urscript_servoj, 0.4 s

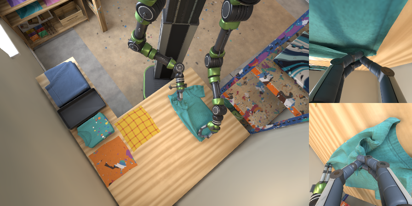R joints -63 -19 102 -75 -55 -88, 376 33 57, 54 13 -83, -83 -5 -55, 0, tips 0 -3 146, 12 0 145, -12 8 148. L joints 6 8 75 21 -29 -150, 644 179 39, 38 -57 -73, 83 55 0, 0, tips 0 7 145, 12 -4 147, -12 -3 146. Torso joints 705. Base. Camera 826 -263 1399, -30 7 -95, 1 100 7
servoj([-1.0976, -0.3290, 1.7777, -1.3108, -0.9520, -1.5433]) # right
rq_move(255) # right
set_thumb([0.000, -0.003, 0.146]) # right
set_index([0.012, 0.000, 0.145]) # right
set_middle([-0.012, 0.008, 0.148]) # right
servoj([0.1112, 0.1320, 1.3107, 0.3742, -0.4991, -2.6172]) # left
rq_move(255) # left
set_thumb([0.000, 0.007, 0.145]) # left
set_index([0.012, -0.004, 0.147]) # left
set_middle([-0.012, -0.003, 0.146]) # left
set_torso([0.705])
set_base([0.000, 0.000, 0.0000])

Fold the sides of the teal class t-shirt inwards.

servoj([-1.1731, -0.2852, 1.6761, -1.3605, -1.0094, -1.4450]) # right
set_thumb([0.000, 0.024, 0.128]) # right
set_index([0.012, -0.016, 0.136]) # right
set_middle([-0.012, -0.018, 0.134]) # right
servoj([0.1165, 0.1318, 1.3053, 0.3862, -0.4958, -2.6309]) # left
set_thumb([0.000, -0.018, 0.129]) # left
set_index([0.012, 0.017, 0.135]) # left
set_middle([-0.012, 0.017, 0.135]) # left
set_base([0.000, 0.000, 0.0001])
